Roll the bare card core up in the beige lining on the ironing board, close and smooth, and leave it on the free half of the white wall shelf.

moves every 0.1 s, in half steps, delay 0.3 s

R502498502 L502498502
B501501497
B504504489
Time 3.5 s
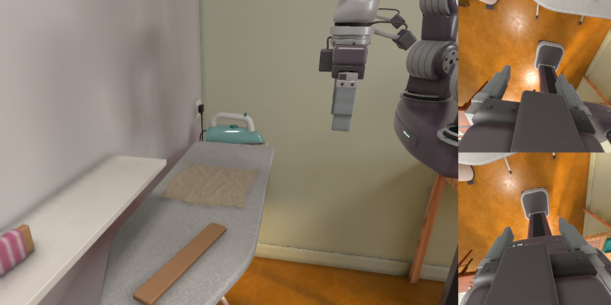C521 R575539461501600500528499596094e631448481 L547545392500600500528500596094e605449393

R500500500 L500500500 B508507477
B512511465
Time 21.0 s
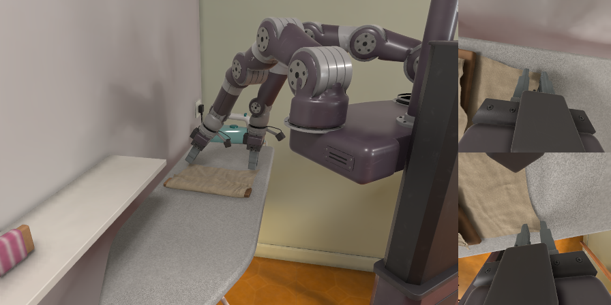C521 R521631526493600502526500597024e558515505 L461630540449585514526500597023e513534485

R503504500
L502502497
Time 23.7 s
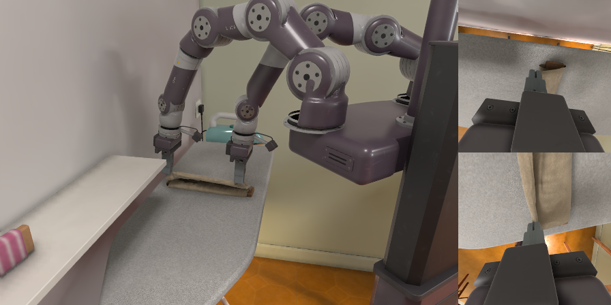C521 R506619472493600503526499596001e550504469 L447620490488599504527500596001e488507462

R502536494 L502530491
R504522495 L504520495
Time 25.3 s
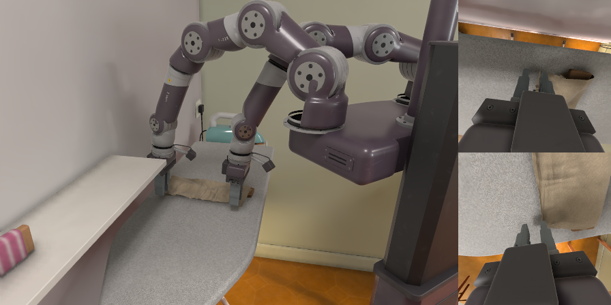C521 R503627462492600503526499596024e548512462 L445629479490600503527500596023e483513457

R570486586497494490500 L586492540498500493513
R571488587499494492500 L590496541499500492500
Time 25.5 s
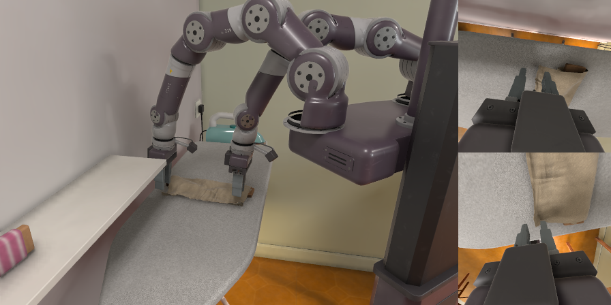C521 R507621465493600502525500597024e550506465 L447623480491600503527500596034e485507458

R570486586500494490500 L588496540499500492512
R569486583500494490500 L585496537498500493500
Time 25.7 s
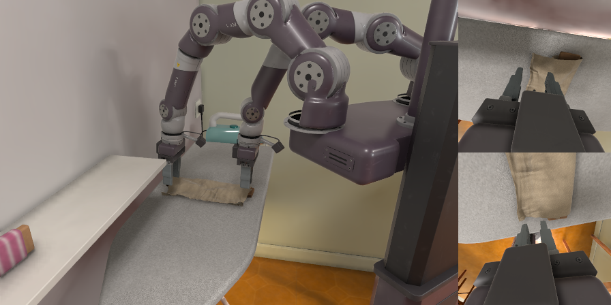C521 R513619474497600501524500597024e552502471 L454621484492600502527500596047e489504460

R564488577499494492500 L579496535499500494504
R552492560501496493500 L560496527499500494500
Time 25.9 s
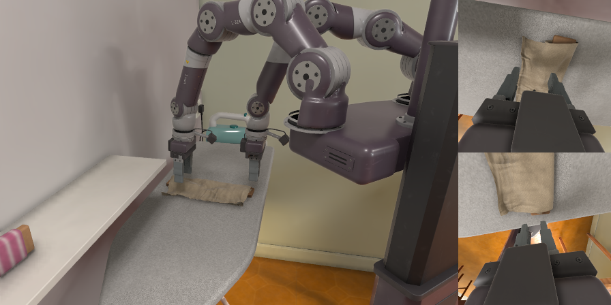C521 R520618483499600500521500598024e554499477 L464621488495600501527500596060e493502464

R534494537 L539498518
R516496518 L519498508
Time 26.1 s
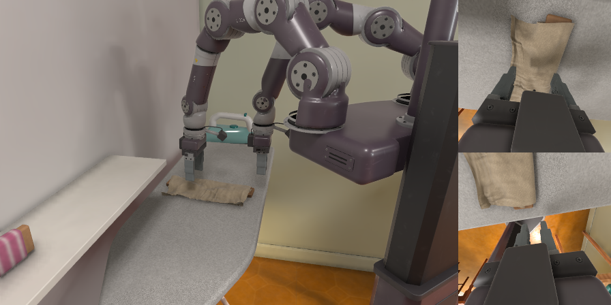C521 R527617491502600499519500598024e556496484 L472620492497600500527501596072e498501467

R506498505501500498500 L509498502
hold
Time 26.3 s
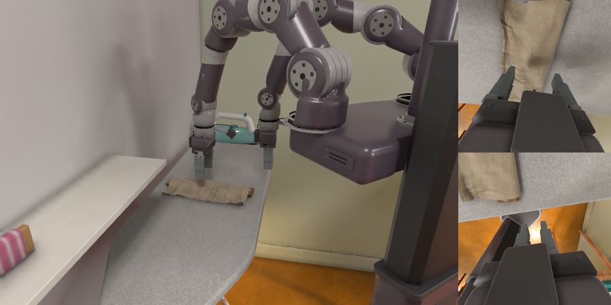C521 R533616498505600499518500598024e558495489 L479620495498600500527501596076e501500470

hold
L508520499501502498497
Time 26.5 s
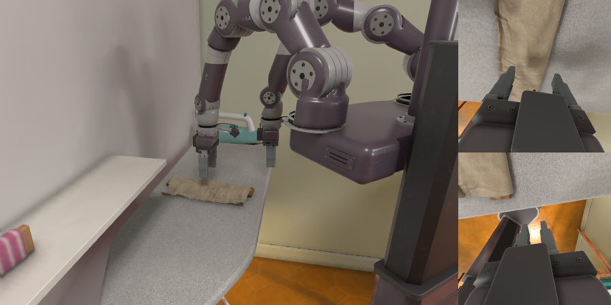C521 R534615500505600499517500598024e559495490 L481620496499600500527501596076e502500471

L514540496
L514550496
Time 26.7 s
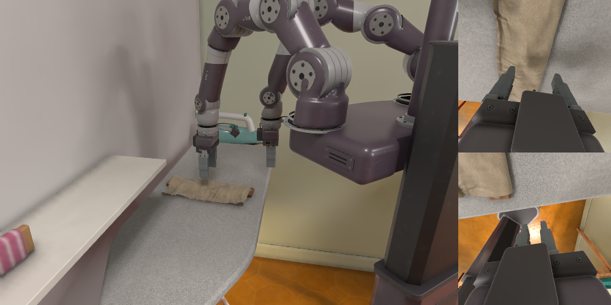C521 R534615500506600499517500598024e559495490 L481620496499600500527500596076e502500471

L508546496500500500497
R503498500 L504540495
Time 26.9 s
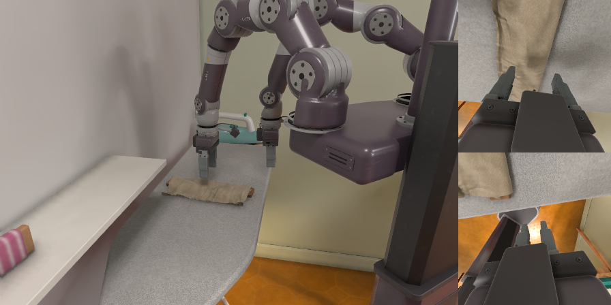C521 R534615500506600500517499598024e559495490 L481622496500600500527500596076e502502471

L503530492500500500497
L502516494
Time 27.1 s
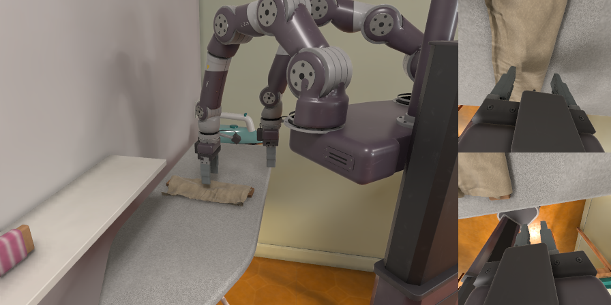C521 R535615500506600500517499598024e559495490 L483627496500600500527500596073e501506472

L502506497502500501497
hold
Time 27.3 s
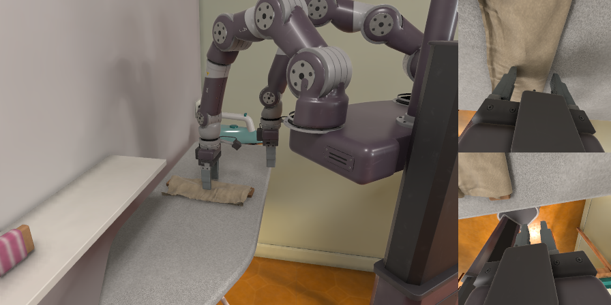C521 R534615500506600500517499598024e559495490 L483632495501600500527500596070e501510473

L503498500500500500497
hold
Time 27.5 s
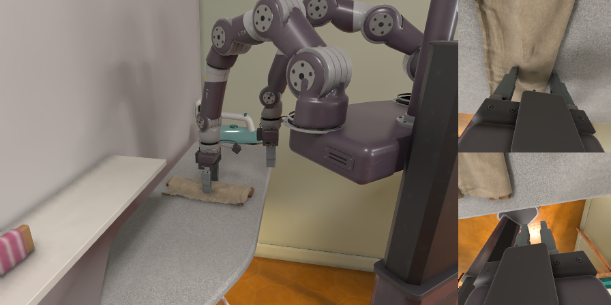C521 R534615500506600500517499598024e559495490 L483634495501600500527500596067e500512473

L503498500500500500497
hold
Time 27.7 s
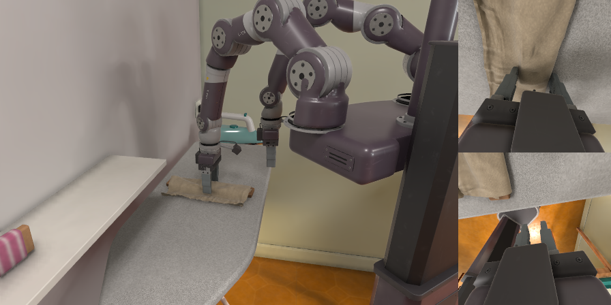C521 R535615500506600500517499598024e559495490 L483634494500600500527500596064e500512473

L503498500500500500497
hold
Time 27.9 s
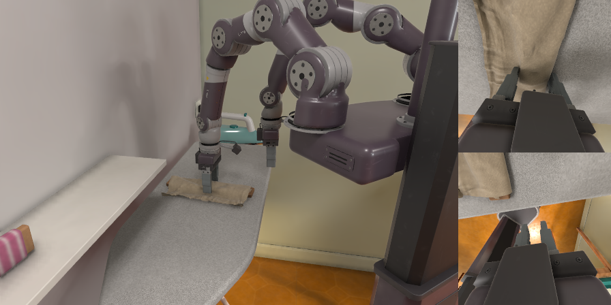C521 R535615500506600500517499598024e559495490 L483634495501600500527500596061e500512473

L501498498500500500497
hold
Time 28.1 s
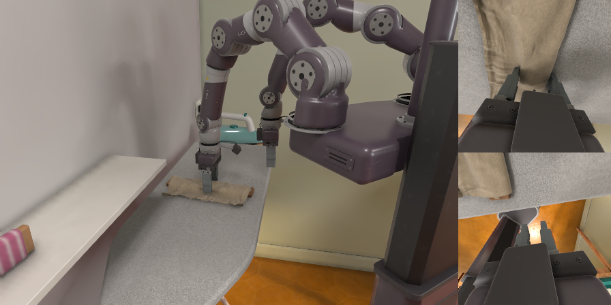C521 R534615500506600500517499598024e559495490 L483634495501600500527500596058e500512473

L503498500502500501497
hold
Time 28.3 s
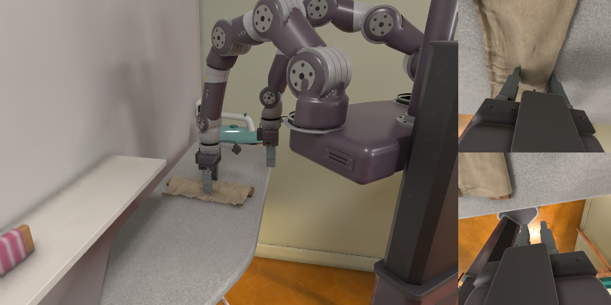C521 R535615500506600500517499598024e559495490 L483634495501600500527500596055e500512473

L503500500500500500497
L503500500500500500497
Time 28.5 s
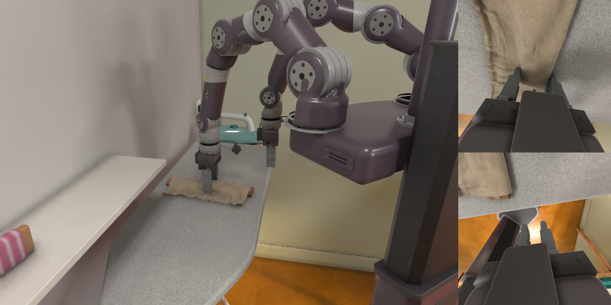C521 R535615500506600500517499598024e559495490 L483634494501600500527500596053e500512473

hold
L503500500500500500497
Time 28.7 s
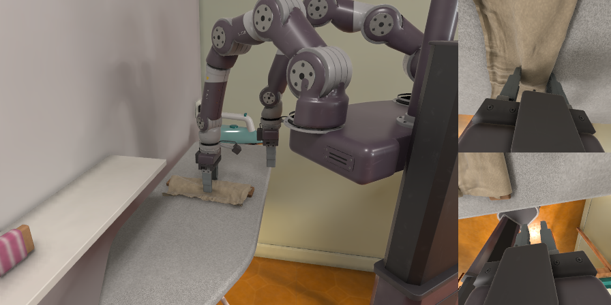C521 R535615500506600500517499598024e559495490 L483634495501600500527500596053e500512473

L501498498
L501480496500506500500
L501456493500514500497
L500432487500520500497
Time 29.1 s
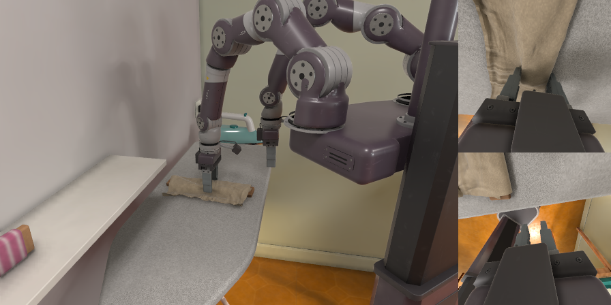C521 R535615500506600500517499598024e559495490 L483634495501600500527500596053e500512473

L499420479500524500497
L496418466500530500500
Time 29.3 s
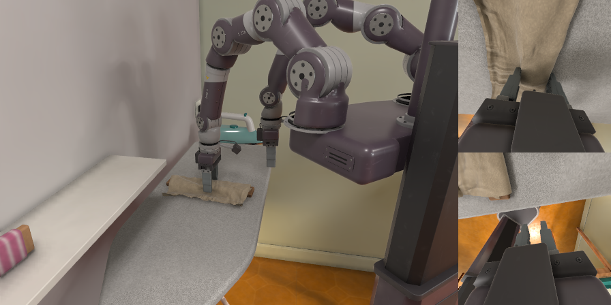C521 R534615500506600499517499598024e559495490 L483633494501600500529500596053e500511473

L496422453500534500497
L495428445500538500497
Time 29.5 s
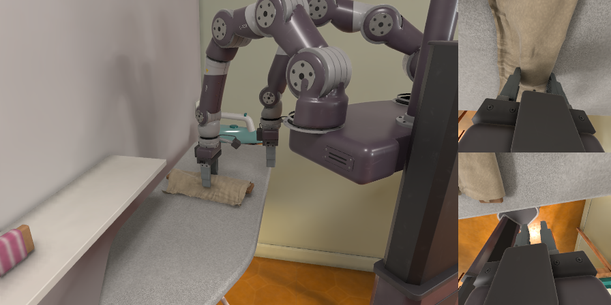C521 R534615500506600499517499598024e559495490 L482627493501600500535500594053e501505471

L493430441499538502497
L491432437497538500497
